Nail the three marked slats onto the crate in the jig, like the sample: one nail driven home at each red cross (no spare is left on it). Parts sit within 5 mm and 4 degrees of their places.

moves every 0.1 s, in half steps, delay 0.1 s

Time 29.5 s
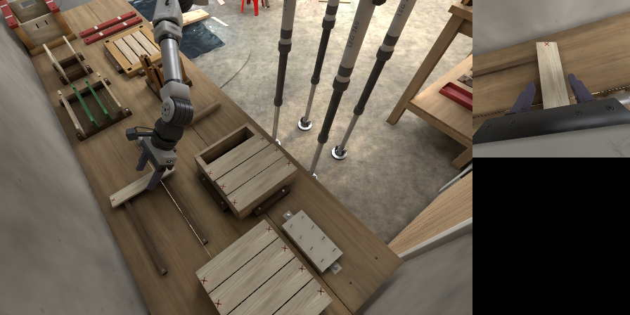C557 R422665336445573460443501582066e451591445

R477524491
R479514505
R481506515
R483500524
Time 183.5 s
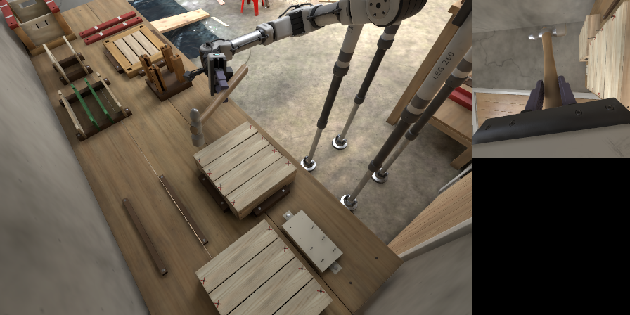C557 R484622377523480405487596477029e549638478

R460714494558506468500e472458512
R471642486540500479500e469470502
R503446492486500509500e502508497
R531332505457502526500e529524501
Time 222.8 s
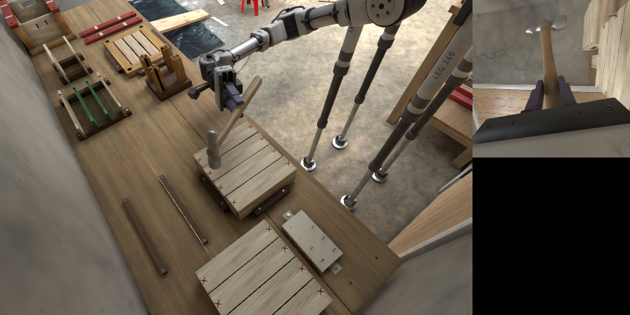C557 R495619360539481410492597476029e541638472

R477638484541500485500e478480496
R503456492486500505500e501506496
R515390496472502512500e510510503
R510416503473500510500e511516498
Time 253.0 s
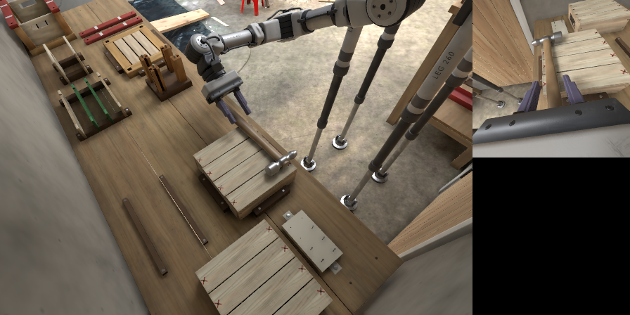C557 R495646374551553432422495438046e536636468

R531482451503476520500
R534496443504474522500e463476476
R536502440504474525500
R536502440503472527500
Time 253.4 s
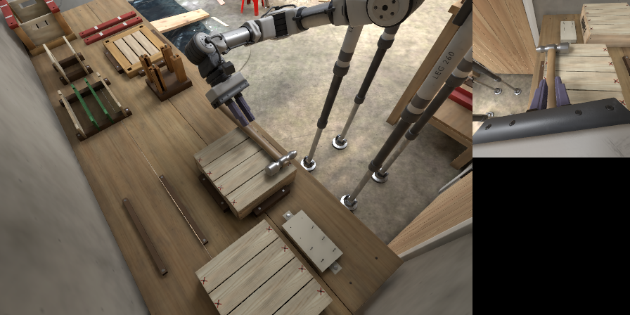C557 R501642364553563443435486425016e529631464

R534504439505472528500
R533504440506472526500
R533504440504472525500
R535502441504472525500
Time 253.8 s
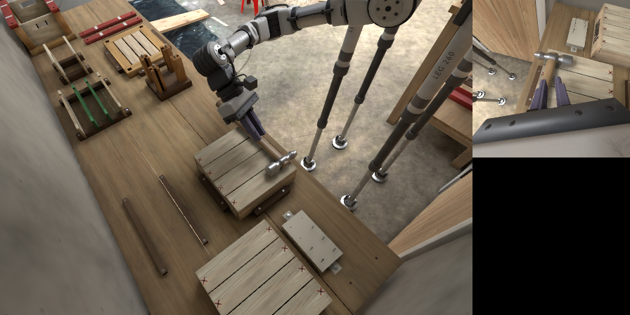C557 R508643351550574455455478414016e520626457

R533502440504472525500
R533502440504474525500
R532502439504474525500
R532502439504472525500
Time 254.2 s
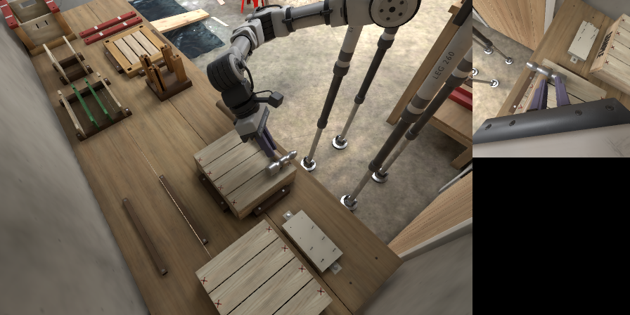C557 R515644339544584467477475406016e512620445

R532502439503472527500
R532502442503472527500
R532502442506472526500
R532502439506472526500
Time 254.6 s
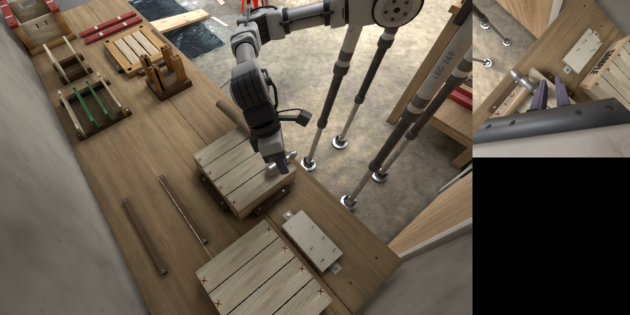C557 R522644327533592477501475403016e506613431

R530502438504472525500
R530500438504474525500
R530500438504474525500
R530502438503472527500
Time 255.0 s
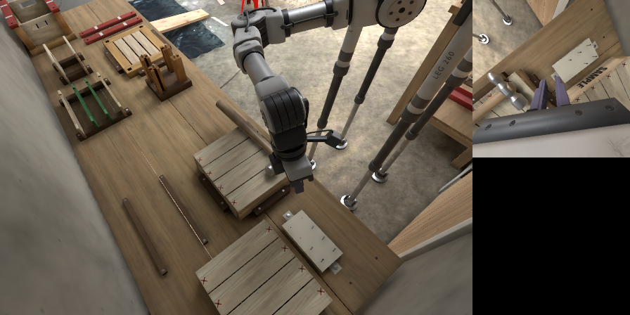C557 R528644314519597486524481405016e503605414

R528510441503472527500
R526520447504472525500
R520544455504472525500e514498433
R515562462504474525500
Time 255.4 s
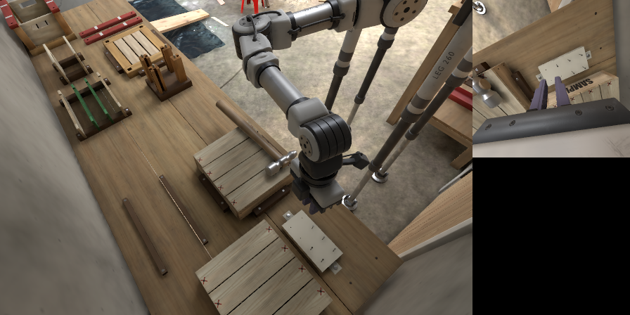C557 R534647303504600491545490411016e504598397

R511568471504478522500
R507558480503482517500
R503536492500488510500
R501514498
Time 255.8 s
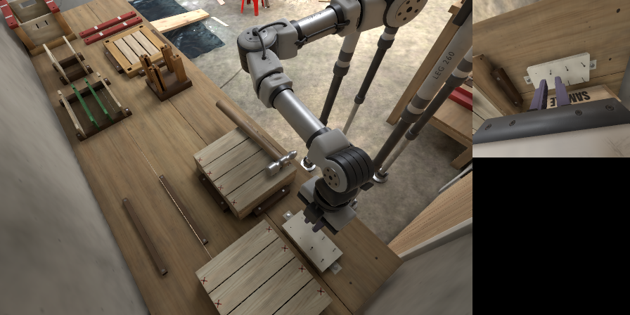C557 R536660297491599493559500419016e506600387

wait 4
R500500500
hold
hold
R501510498
R501518498
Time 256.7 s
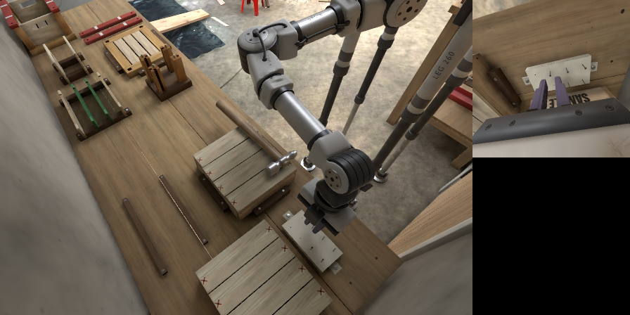C557 R536661297490599492559500420016e506600386

R501520498
R500516500
R500510500
hold
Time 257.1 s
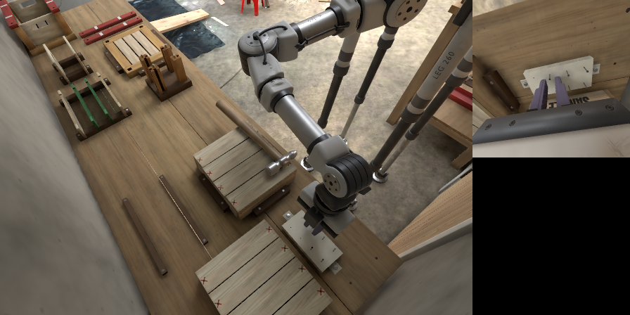C557 R536664297490599492559500420016e507602386

hold
R500500500500500500484
hold
hold
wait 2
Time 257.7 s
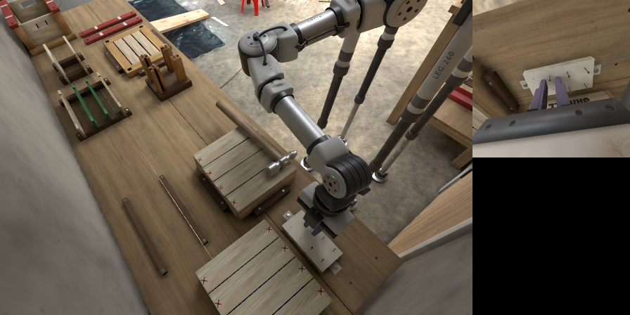C557 R536665297490599492559500420011e507602386

hold
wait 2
R500482500
R500460500
R500432500
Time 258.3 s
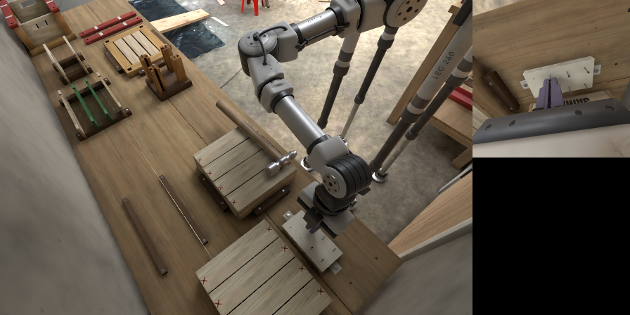C557 R536664297490599492559500420003e507602386

R500416503e496464502
R495408514
R488412531503502500500
R477436560505500496500
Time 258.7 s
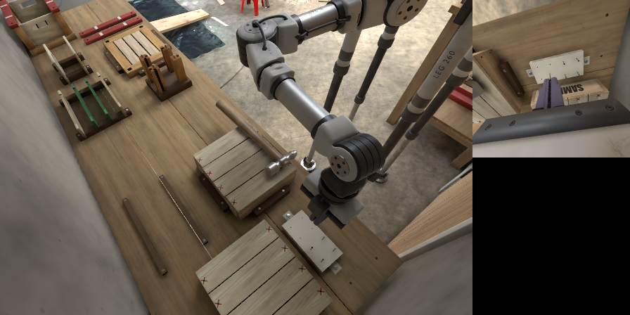C557 R536648298490599492559500420003e506594387

R468464583505500494500
R463488596505500494500
R463498599505500494500e486510601
R463500599505500494500e492516603
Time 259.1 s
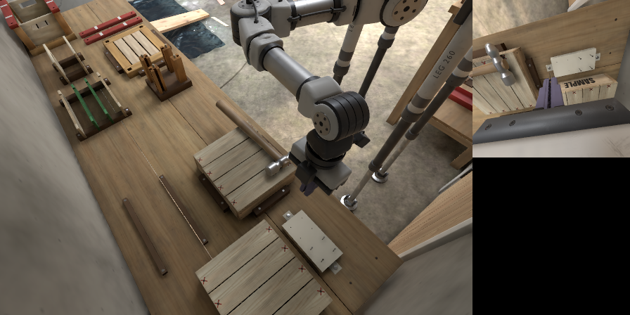C557 R530639313493600494559500419003e502590402

R462500601505500494500e500518603
R462498601506500495500
R463504599505500496500
R463514596504500495500
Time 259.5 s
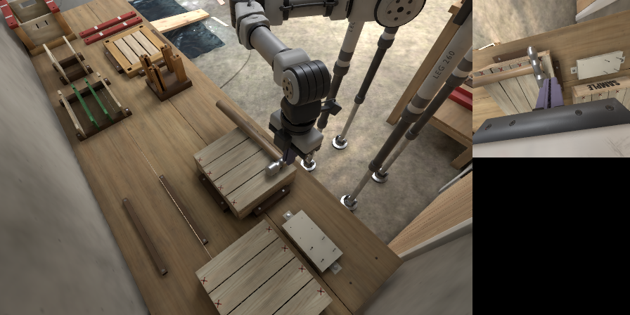C557 R522638333497600497559499420003e502593423

R464522588504500495500
R475538558504500495500
R486548527
R494536505
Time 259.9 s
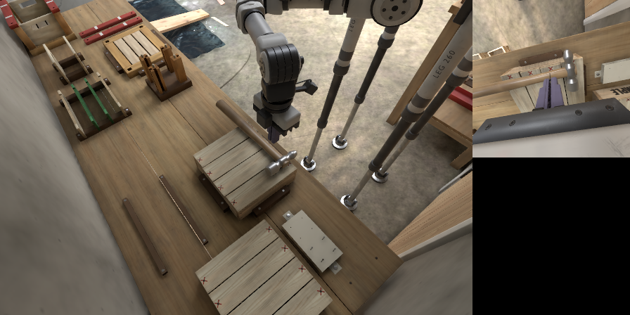C557 R515643351500600499559499420003e506596441

R497516500
hold
hold
hold
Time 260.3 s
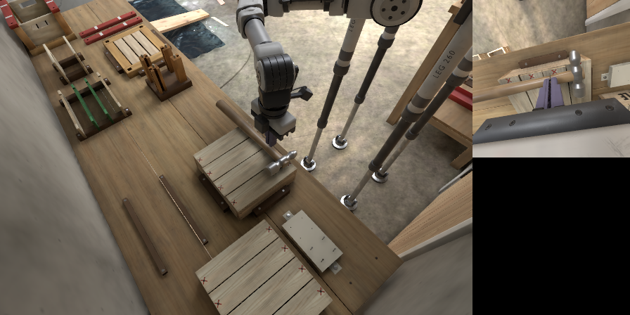C557 R514648351501600500559499420003e506598442

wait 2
R504504491504500495500
R506510482506500492500
R504512484
R502508494
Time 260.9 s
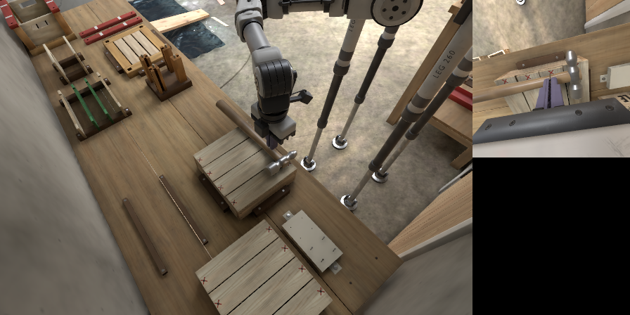C557 R515649349504600502559500420003e505598439

R500504500
R500504500
hold
R500502500500500500511
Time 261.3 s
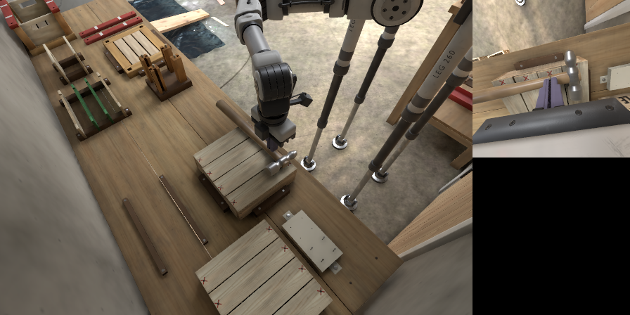C557 R515650349504600502559500420003e505599438

hold
hold
hold
hold
hold
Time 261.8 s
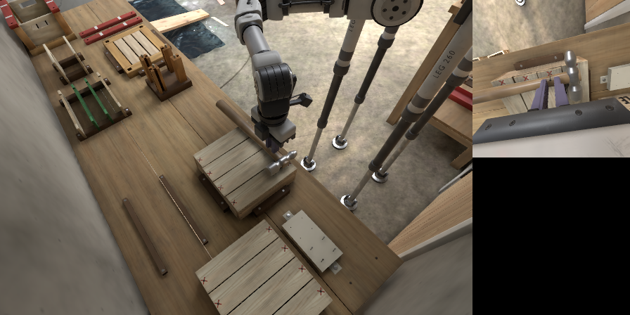C557 R515650349504600502559499420014e505599438

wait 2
R500488500
R498476499500500500487e498494496
R497474498498500503500
R495484496497500508500
R495492496497500508500
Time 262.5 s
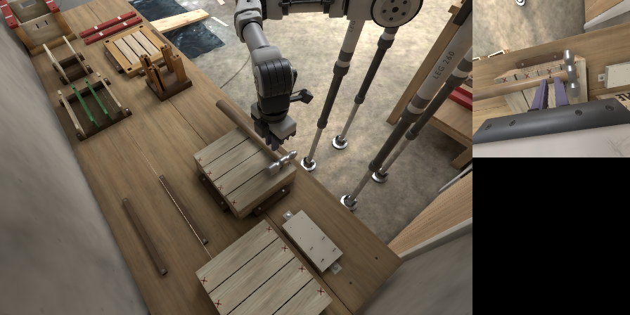C557 R515647348504600502559499420014e505598438

hold
R500500500
hold
hold
hold
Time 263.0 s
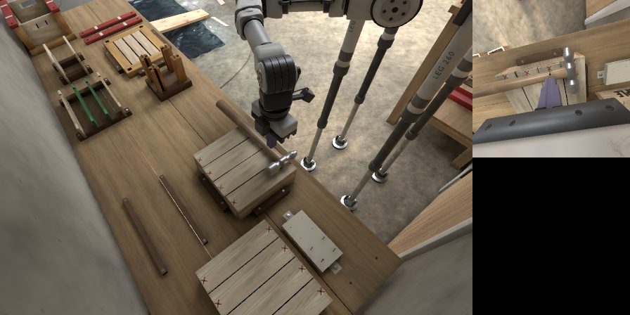C557 R514646348500600500559500420000e505597438

hold
R509510504
R517518510
R514520508
R506514505500502500500
R505508504
